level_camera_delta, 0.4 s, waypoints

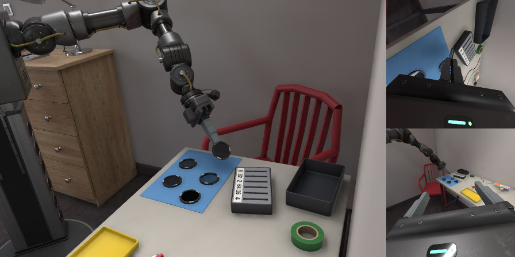R -631 193 502, 93 12 34, 36 -25 -90, 110. L 22 399 785, 39 71 -58, 28 -69 -66, 4. Camera 1260, -4 42 91, 99 10 0

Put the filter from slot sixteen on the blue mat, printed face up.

R501500501500500500500 L501518507496497510496
